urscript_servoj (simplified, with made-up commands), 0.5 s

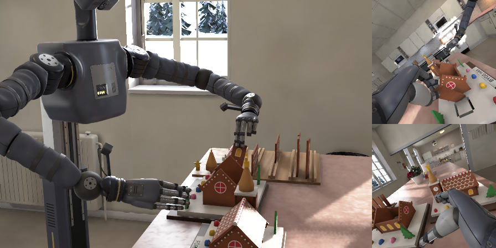R joints 55 70 -92 96 -143 -22 -86, 533 -234 1024, 13 89 -44, 98 -4 20, 96, tips 15 -12 123, 21 106 124, 4 106 125, -13 107 122, -28 104 102. L joints 58 60 -73 89 145 -45 -83, 545 188 1059, 14 -50 -85, -25 81 -52, 1, tips 15 -38 124, 24 -54 125, 6 -54 126, -10 -43 56, -22 -42 51. Torso joints 823. Base. Camera 1211 -1238 1480, -51 83 -22, 85 52 -2
right: servoj([0.9686, 1.2227, -1.6064, 1.6799, -2.4915, -0.3906, -1.5004])
right: rq_move(0)
right: set_thumb([0.015, -0.012, 0.123])
right: set_index([0.021, 0.106, 0.124])
right: set_middle([0.004, 0.106, 0.125])
right: set_ring([-0.013, 0.107, 0.122])
right: set_little([-0.028, 0.104, 0.102])
left: servoj([1.0154, 1.0472, -1.2661, 1.5566, 2.5246, -0.7771, -1.4440])
left: rq_move(252)
left: set_thumb([0.015, -0.038, 0.124])
left: set_index([0.024, -0.054, 0.125])
left: set_middle([0.006, -0.054, 0.126])
left: set_ring([-0.010, -0.043, 0.056])
left: set_little([-0.022, -0.042, 0.051])
set_torso([0.823])
set_base([0.000, 0.000, 0.0000])

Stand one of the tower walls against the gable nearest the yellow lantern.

right: servoj([0.9686, 1.2216, -1.6072, 1.6776, -2.4921, -0.3921, -1.4994])
left: servoj([1.1479, 1.0438, -1.3793, 1.6447, 2.2996, -0.6802, -1.1682])
left: rq_move(255)
left: set_thumb([0.018, -0.055, 0.118])
left: set_index([0.021, -0.044, 0.121])
left: set_middle([0.005, -0.045, 0.121])
left: set_little([-0.022, -0.041, 0.052])
set_base([0.000, 0.000, 0.0003])
